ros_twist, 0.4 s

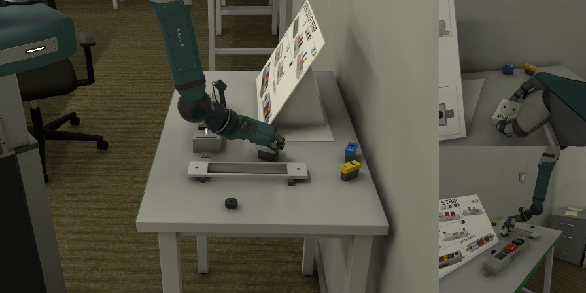R 273 589 888, -28 61 -74, 91 42 0, 27, tips 16 18 125, 16 76 125, 7 44 67. Base. Camera 1156 -211 1536, -71 52 -48, 60 80 -2

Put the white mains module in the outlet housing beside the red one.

twist: {linear: {x: 0.000, y: 0.000, z: 0.000}, angular: {x: 0.00, y: 0.00, z: 0.00}}
gripper: {position: 0.032}
thumb: {thumb_x: 0.001, thumb_y: -0.009, thumb_z: 0.000}
index: {index_x: 0.000, index_y: 0.009, index_z: 0.000}
middle: {middle_x: 0.000, middle_y: 0.000, middle_z: 0.004}
cmd_vel: {linear: {x: 0.000, y: 0.000}, angular: {z: 0.000}}
